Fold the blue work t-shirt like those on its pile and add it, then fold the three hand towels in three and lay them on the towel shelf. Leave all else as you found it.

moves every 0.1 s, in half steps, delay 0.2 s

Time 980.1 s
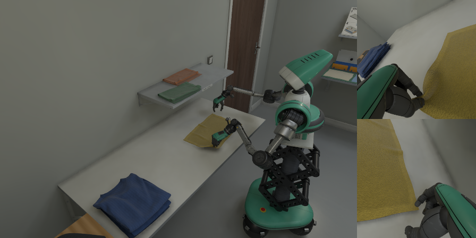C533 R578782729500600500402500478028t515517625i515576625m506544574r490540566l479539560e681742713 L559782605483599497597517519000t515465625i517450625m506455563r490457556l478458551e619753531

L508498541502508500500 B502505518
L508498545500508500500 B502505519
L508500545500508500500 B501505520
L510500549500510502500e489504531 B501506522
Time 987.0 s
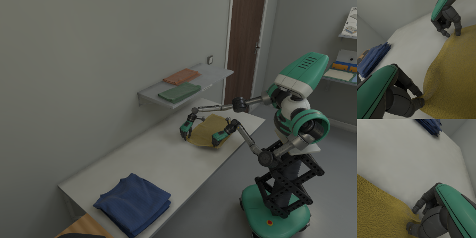C533 R509790639500600500429500429012t515525625i516561626m506544574r490540566l479539560e607730658 L559782605483599497597517519000t515465625i517450625m506455563r490457556l478458551e629756536

R502510504i501493500
R504510504i501493499
R504510504t500499500i501492498
Rt501510498i502489496m500500499r500500499l500500499
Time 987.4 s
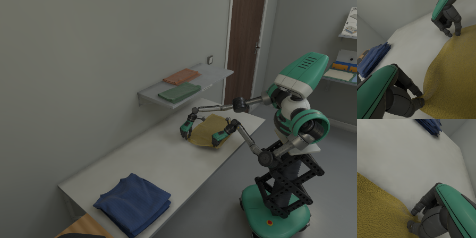C533 R510790639500600500429500429007t515527624i516555626m506544574r490540566l479539560e607731659 L558782605483599497597517519000t515465625i517450625m506455563r490457556l478458551e629756536

R505510506t502520495i504481492m500500497r500500497l500500497
R505510506t503528491i505475488
R504510504m500500497r500500497l501500497
Ri505478488m500500497r500500497l501501498
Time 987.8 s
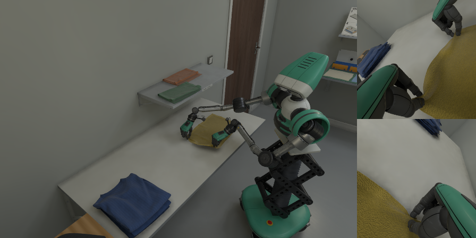C533 R510790640500600500429500429001t514530624i517547624m506544572r490540564l479539558e608731660 L558782605483599497597517519000t515465625i517450625m506455563r490457556l478458551e629756536

Rt504528490i505476487m500500497l501501498
Rt504529490m500500497r500500497l500500498
Rt504528490m500500497l500500498
Rt504528490i505475486m500500497r500500497l500500498
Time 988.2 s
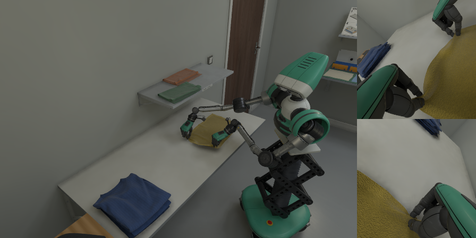C533 R510790640500600500429500429000t514531624i517547624m506544569r490540561l479540555e608732660 L558782605483599497597517519000t515465625i517450625m506455563r490457556l478458551e629756536

Rt504529490m500500497l500501498
Rm500500497r499501498
R502508502m500501498r499501498l500501499
R504502500498500500500m500501498l500501499 L499494492
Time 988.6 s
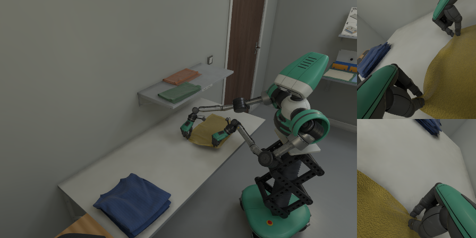C533 R511790640500600500429500429000t514531624i517548625m506544565r491540558l479540552e608732660 L558782605483599497597517519000t515465625i517450625m506455563r490457556l478458551e629756536

R508492497498502502500r500501499 L499486484500498502500
R512482495496502504500 L500480476
R515472493495502507500t504528489r500502499 L502476474498498504500
R515464493493504507500 L501474470498496504500
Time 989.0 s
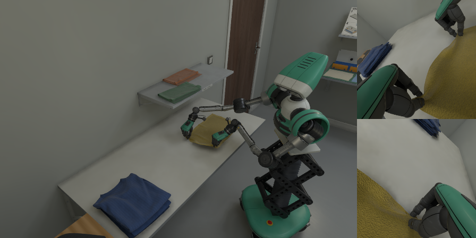C533 R511789639499600499429499430000t514532625i517548625m506545563r490541557l478542551e610734662 L558780603483598497596518520000t515465625i517450625m506455563r490457556l478458551e629756535

R517462492495504507500 L501472468498496504500
R519460490495504507500 L501470466498496504500
R519460490493504507500 L501470464498496504500
R519458488493504507500 L499468464498496504500
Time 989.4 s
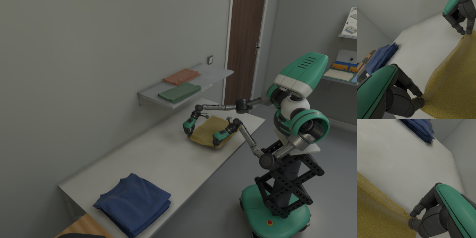C533 R515781638494600495427492432000t514532625i517548625m506545563r490543556l478542551e615739669 L558774597480598496595521522000t515465625i517450625m506455563r490457556l478458551e629756531

R521456488493504509500 L499468464498496504500
R521456488493504509500 L499468464498496504500
R521458488493504507500 L499468462498496504500e496492472
R521458488493504507500 L499468464498496504500e494490474
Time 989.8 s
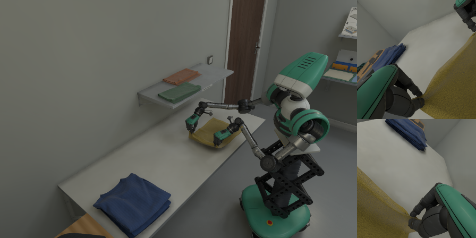C533 R519772635488599490426484435000t514532625i517548625m506545563r490543556l478542551e621742674 L558768589477597494594524525000t515465625i517450625m506455563r490457556l478458551e629755526

R521458486493504509500 L497468464498496504500
R519460488493502507500 L497470468498496504500
R519462488493502507500e514500519 L499472470496496504500
R517464488495504507500 L498474472496496504500
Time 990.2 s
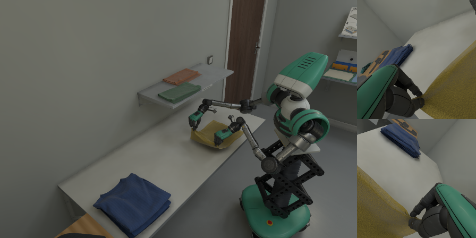C533 R523764632482597486425477438000t514532625i517548625m506545563r490543556l478542551e626745678 L557761581474596493592527527000t515465625i517450625m506455563r490457556l478458551e628754521

R517468488495504507500 L498476474498496504500
R513472491 L498478478
R511478493496502502500 L500482482500498502500
R508486495 L499490490
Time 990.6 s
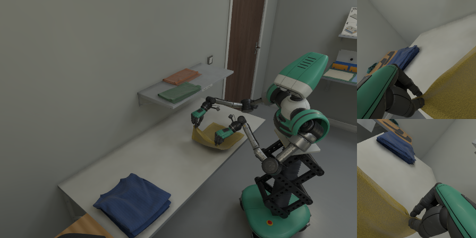C533 R526756630477596482425471441000t514533624i517548625m506545563r490543556l478542551e629745681 L557756576472595491591530529000t515465625i517450625m506455563r490457556l478458551e628753517

R504494498498500502500 L500498496
hold
hold
R500500500
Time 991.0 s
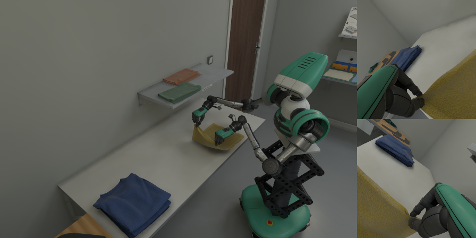C533 R528754629476595481425469441000t514533624i517548625m506545563r490543556l478542551e630745682 L557754574471595491590530530000t515465625i517450625m506455563r490457556l478458551e628752516

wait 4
R502488498 L500486496498502502500
R506474497500502502500 L499474492498504504500
R508464497498504504500 L499464490501506506500
R510460495499506506500 L499460488501506506500
R512454495497506506500 L499454486501508506500
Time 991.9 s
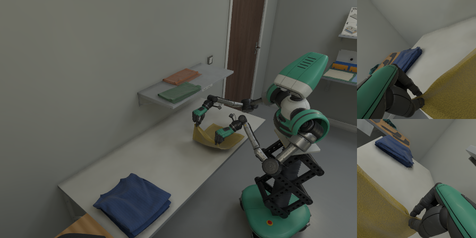C533 R528752628475595481425468442000t514533624i517548625m506545563r490543556l478542551e629745682 L557752573470595490590532528000t515464625i517450625m506455563r490457556l478458551e627752515

R512450495497506506500 L499450486499508506500e490482481
R512446495497506506500 L499444484499508506500e488478481
R513440493497508506500 L496440482499510508500e488480481
R515436491497508508500 L496438482501512508500e490482481
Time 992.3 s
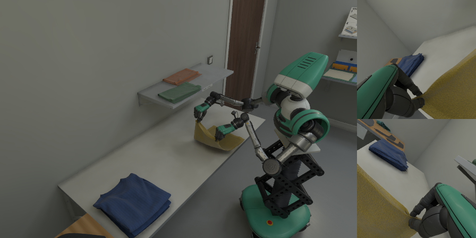C533 R530743627470593480424464446000t514533624i517548625m506545563r490543556l478542551e630744684 L556743571465593492590536523000t515464624i517450625m506455563r490457556l478458551e626749512

R515434491497508508500 L496436482501510508500
R515430491495508508500 L496432482499510510500
R517430490495508508500 L496430480499512510500
R517428490495508508500 L498428480499512510500
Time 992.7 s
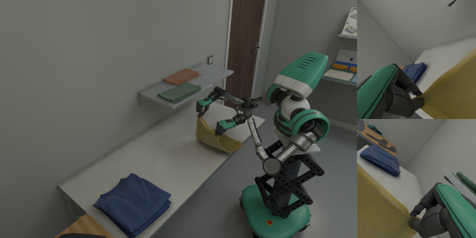C533 R533730626464591479423458451000t514533624i517548625m506545563r490543556l478542551e629742684 L555730568459591495590541517000t515464624i517449625m506455563r490457556l478458551e623745509

R517428490497508508500 L496426480499512510500
R517426488497510508500 L496426480499512510500
R517426488495510508500 L494426480501512510500e488470483
R519426488495508508500 L496426480501512510500
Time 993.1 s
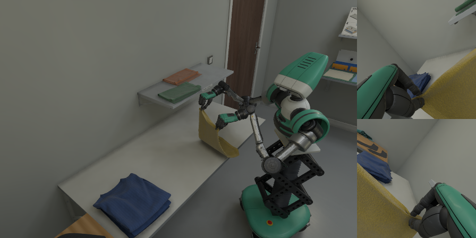C533 R536715624457588479423452457000t513533624i517548625m506545563r490543556l478542551e626740684 L554715564453588498588547509000t515464624i517449625m506455563r490457556l478458551e621740506

R519426488497508508500 L496426480499512510500
R517426488497508508500 L496428482499512510500
R517428488495510510500 L494430482499512510500
R517430488495508510500 L494432482501512510500
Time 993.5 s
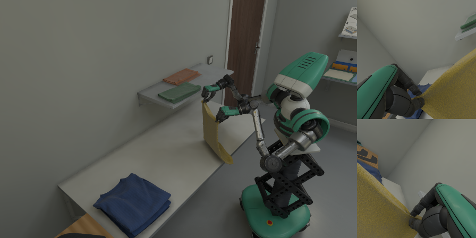C533 R540699621451584479424447464000t513533624i517548625m506545563r490543556l478542551e621735682 L553699560447584502584553501000t515464624i517449625m506455563r490457556l478458551e618734504

R517434488495508508500 L494432482501512510500
R515436491497508506500 L497436484499510510500
R515440491497508506500 L497440484499510510500
R513442491497506506500 L497444486501508508500
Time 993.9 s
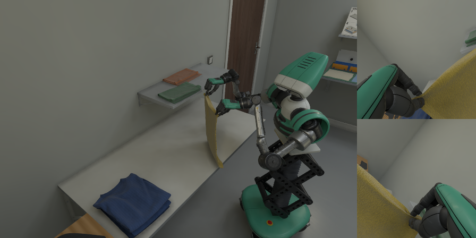C533 R543685619444580479425440470000t513533624i517549625m506545563r490543556l478542551e615729679 L552685557441581507580559494000t515464624i517450625m506455563r490457556l478458551e616728503

R513446491497506506500 L497446488501508508500
R511452493497506506500 L497452490501508506500
R511458493499506506500 L497456490499508506500
R509464493498504504500 L497464490499506506500
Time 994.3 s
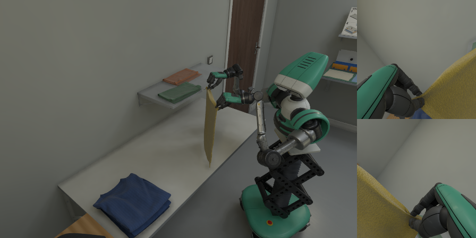C533 R546673617440577480427436475000t513533624i517549625m506545563r490543556l478542551e610722676 L551673554437577511576564489000t515464624i517450625m506455563r490457556l478458551e614723502

R507468493498504504500 L499470492501506506500
L499482494
R502494500
hold
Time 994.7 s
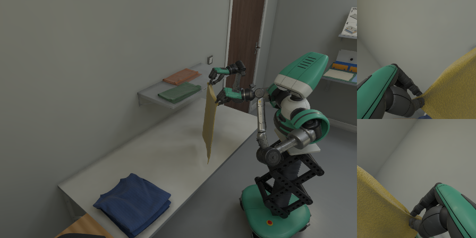C533 R547665615436575481428434479000t513533624i517549625m506545563r490543556l478542551e608717673 L550665552435575513573567485000t515464624i517450625m506455563r490457556l478458551e612719502

R502498502
hold
hold
hold
